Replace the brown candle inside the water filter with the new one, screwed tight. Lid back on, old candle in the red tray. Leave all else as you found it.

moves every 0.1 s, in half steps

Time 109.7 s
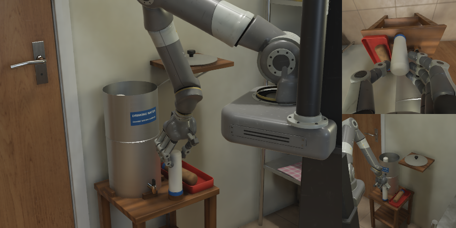C519 R494674643484593532411500455046t500466676i530530678m500536679r470530678e482522580

Ri500495500r500495500
Ri500495500r500495500
Ri500495500r500495500
Ri500495500r500495500
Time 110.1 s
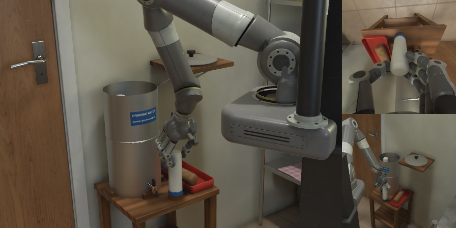C519 R493674643484593532411500455048t500465675i530524678m500536679r470524678e482522580

Ri500495500r500495500
Ri500499500r500495500
Rr500495500
Rt500499501r500495500
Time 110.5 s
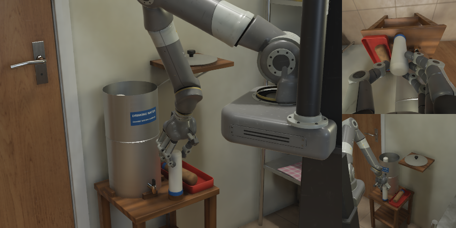C519 R493674643484593532411500455048t500464675i530522678m500535679r470519678e482522580

Rr500495500
Rr500495500
Rr500498500
Rt500509498i500495499m500495499r500496498
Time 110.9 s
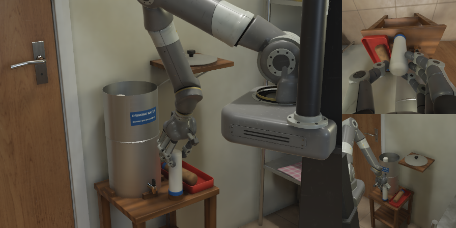C519 R494674643484593532411500455049t500463676i530522678m500535679r470515679e482522580

Rt500515496i500492498m500492498r500494497
Rt500512497i500494498r500495498
Rt500513496i500493497m500493498r500494497
Rt500515496i500491497m500491498r500493497
Rt500516495
